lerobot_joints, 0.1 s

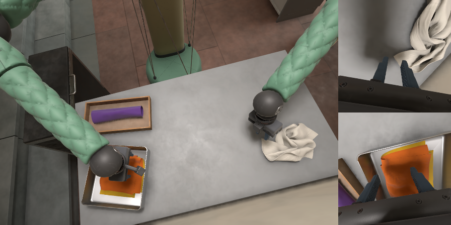R joints 95 40 -116 77 100 -69 -39, 921 -323 101, -2 1 -100, 96 -29 -2, 70. L joints 92 36 -117 88 -111 61 -2, 913 234 44, 31 15 -94, 85 40 34, 30. Torso joints 719. Base. Camera 1028 -109 830, -36 -2 -93, 21 97 -10
{"right_j1.pos": 95.4, "right_j2.pos": 39.5, "right_j3.pos": -116.1, "right_j4.pos": 77.2, "right_j5.pos": 100.2, "right_j6.pos": -69.3, "right_j7.pos": -38.7, "right_grip.pos": 63, "left_j1.pos": 91.7, "left_j2.pos": 35.8, "left_j3.pos": -116.9, "left_j4.pos": 88.2, "left_j5.pos": -110.7, "left_j6.pos": 61.4, "left_j7.pos": -2.3, "left_grip.pos": 27, "t1.pos": 719.2, "forward.pos": 0.0, "left.pos": 0.0, "turn_left.pos": 0.0}

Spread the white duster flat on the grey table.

{"right_j1.pos": 95.4, "right_j2.pos": 39.5, "right_j3.pos": -116.1, "right_j4.pos": 77.1, "right_j5.pos": 100.2, "right_j6.pos": -69.3, "right_j7.pos": -38.7, "right_grip.pos": 63, "left_j1.pos": 91.6, "left_j2.pos": 35.7, "left_j3.pos": -116.9, "left_j4.pos": 87.9, "left_j5.pos": -110.6, "left_j6.pos": 61.3, "left_j7.pos": -2.6, "left_grip.pos": 27, "t1.pos": 719.2, "forward.pos": 0.0, "left.pos": 0.0, "turn_left.pos": 0.0}
